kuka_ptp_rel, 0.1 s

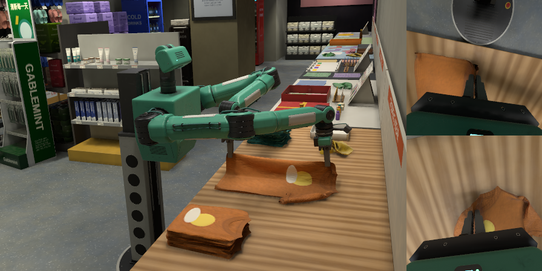R joints 97 8 -99 56 -85 83 -133, 766 -33 91, 13 0 -99, 0 -100 0, 5. L joints 107 13 -97 125 -78 79 -70, 348 -22 92, 0 1 -100, 0 100 1, 5. Torso joints 503. Base. Camera 844 -1680 727, -34 89 -30, 94 34 -5

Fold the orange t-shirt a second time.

R: PTP_REL {A1 0.70, A2 0.91, A3 0.27, A4 0.51, A5 0.29, A6 0.68, A7 -0.43}
R: GRIP(6.3)
L: PTP_REL {A1 0.56, A2 -0.99, A3 1.09, A4 -1.32, A5 1.25, A6 0.72, A7 -0.22}
L: GRIP(6.5)
